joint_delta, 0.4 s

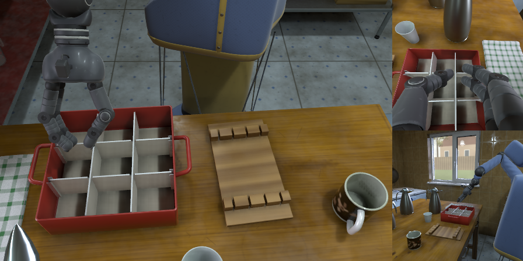R joints 135 40 -120 141 -61 -18 -99, 657 -133 176, 61 14 -78, 27 -96 3, 16, tips 0 -20 176, 15 19 178, -15 19 178. Torso joints 561. Camera 961 178 714, -57 -14 -81, -25 97 1

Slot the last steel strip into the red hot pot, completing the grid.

R535507516489491552494501t500499500i500501500m500500500 T499
